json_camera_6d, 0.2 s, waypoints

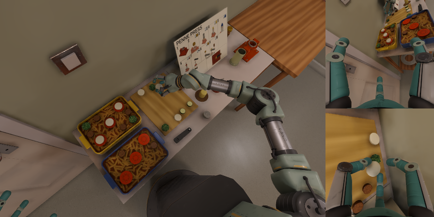R -25 -129 868, -69 -2 72, 6 -100 3, 41, tips 0 -30 147, 22 13 146, -25 15 146. L -411 298 489, 33 -67 67, 90 44 -1, 142, tips 0 82 147, 71 -41 147, -71 -41 147. Base. Camera 840, 7 -38 -92
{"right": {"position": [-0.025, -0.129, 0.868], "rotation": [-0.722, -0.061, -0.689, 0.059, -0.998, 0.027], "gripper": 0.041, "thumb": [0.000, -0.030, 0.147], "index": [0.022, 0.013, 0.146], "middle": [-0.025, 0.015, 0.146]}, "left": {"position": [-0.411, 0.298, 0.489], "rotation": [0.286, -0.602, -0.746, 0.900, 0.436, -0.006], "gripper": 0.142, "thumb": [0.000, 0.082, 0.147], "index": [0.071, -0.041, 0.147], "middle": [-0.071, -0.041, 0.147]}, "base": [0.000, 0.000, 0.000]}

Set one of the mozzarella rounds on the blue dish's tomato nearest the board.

{"right": {"position": [-0.040, -0.071, 0.835], "rotation": [-0.700, 0.031, -0.714, -0.066, -0.998, 0.021], "gripper": 0.027, "thumb": [0.000, -0.028, 0.146], "index": [0.023, 0.013, 0.145], "middle": [-0.023, 0.012, 0.145]}, "left": {"position": [-0.411, 0.298, 0.489], "rotation": [0.286, -0.602, -0.745, 0.900, 0.435, -0.006], "gripper": 0.142, "thumb": [0.000, 0.082, 0.147], "index": [0.071, -0.041, 0.147], "middle": [-0.071, -0.041, 0.147]}, "base": [0.000, 0.000, 0.000]}
